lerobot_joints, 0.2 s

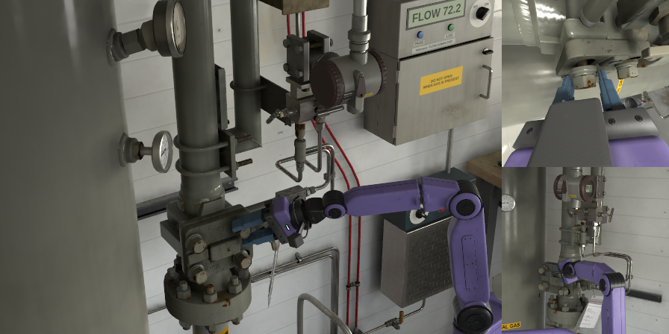R joints -56 45 4 95 -15 14 89, 585 192 1314, 92 11 -37, -32 -33 -89, 43. Camera 150 1709 2285, 23 -86 -46, -97 -25 -3
{"j1.pos": -55.5, "j2.pos": 45.0, "j3.pos": 3.7, "j4.pos": 94.9, "j5.pos": -14.8, "j6.pos": 13.9, "j7.pos": 89.1, "grip.pos": 46}

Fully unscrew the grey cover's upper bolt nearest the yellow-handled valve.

{"j1.pos": -55.5, "j2.pos": 44.9, "j3.pos": 3.7, "j4.pos": 94.9, "j5.pos": -14.7, "j6.pos": 13.9, "j7.pos": 89.0, "grip.pos": 32}
